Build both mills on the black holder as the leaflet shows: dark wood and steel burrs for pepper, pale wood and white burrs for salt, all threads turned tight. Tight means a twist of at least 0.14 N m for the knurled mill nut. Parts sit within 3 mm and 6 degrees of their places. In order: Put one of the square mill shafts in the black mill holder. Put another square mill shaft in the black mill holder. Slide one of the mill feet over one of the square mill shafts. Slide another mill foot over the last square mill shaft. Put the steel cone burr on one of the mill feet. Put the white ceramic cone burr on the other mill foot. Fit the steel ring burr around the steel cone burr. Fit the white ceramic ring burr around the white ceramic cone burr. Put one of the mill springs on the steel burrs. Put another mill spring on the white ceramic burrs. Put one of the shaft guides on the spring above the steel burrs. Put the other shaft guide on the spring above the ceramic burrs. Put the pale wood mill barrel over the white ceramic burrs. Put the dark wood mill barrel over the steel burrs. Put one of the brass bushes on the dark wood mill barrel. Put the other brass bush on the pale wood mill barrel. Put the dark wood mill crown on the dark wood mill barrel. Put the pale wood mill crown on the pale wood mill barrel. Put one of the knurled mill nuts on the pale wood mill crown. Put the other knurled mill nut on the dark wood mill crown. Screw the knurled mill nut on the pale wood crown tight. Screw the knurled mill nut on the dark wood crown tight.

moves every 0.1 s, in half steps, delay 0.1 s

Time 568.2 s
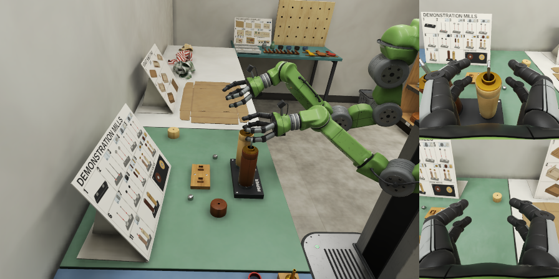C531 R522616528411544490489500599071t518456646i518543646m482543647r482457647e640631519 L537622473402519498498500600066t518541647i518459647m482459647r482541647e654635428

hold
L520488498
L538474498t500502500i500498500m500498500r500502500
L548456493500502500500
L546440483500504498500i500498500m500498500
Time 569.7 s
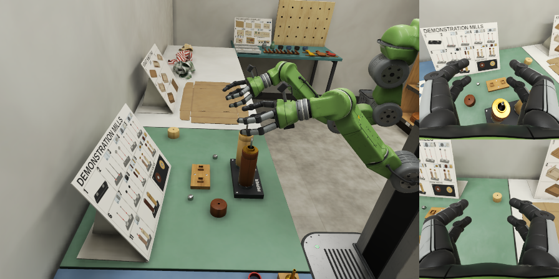C531 R522615528411544490489500599071t518456646i518543646m482543647r482457647e640631519 L527596437409535522525503597070t518543647i518457647m482457647r482543647e647621417

L467576437497518488500
L477590454497518490500
L482602464497518490500
L485602469497516490500
L487604471497516490500
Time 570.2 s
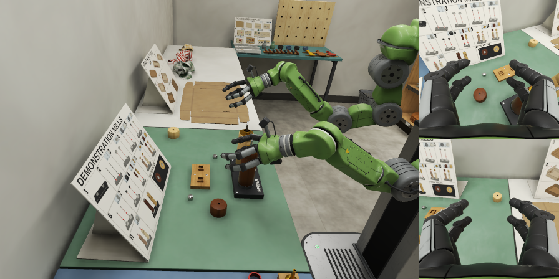C531 R522615528411544490489500599071t518456646i518543646m482543647r482457647e640631519 L520619423418545536541502591070t518543647i518457647m482457647r482543647e641623410

L487604471497516490500
L487600471497516492500
L487592473497514492500
L490572479499510492500
L495548487500506496500
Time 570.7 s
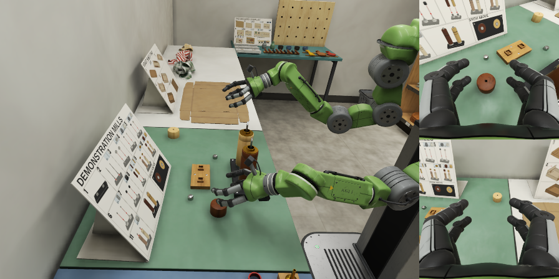C531 R522615528411544490489500599071t518456646i518543646m482543647r482457647e640631519 L516645416428552546554500584070t518543647i518457647m482457647r482543647e636627405

L499524494498504498500
hold
L502498500
hold
L500500500
L496510502
